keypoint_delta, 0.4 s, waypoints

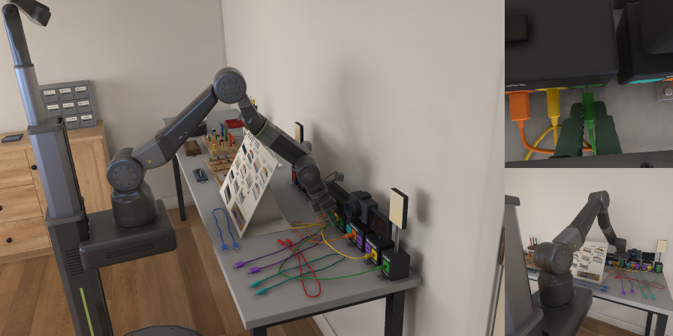R 227 771 1401, 39 92 10, 27 0 -96, 10. Base. Camera 1619, -3 37 93, 100 7 0

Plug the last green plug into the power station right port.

R507500502505500490499500510
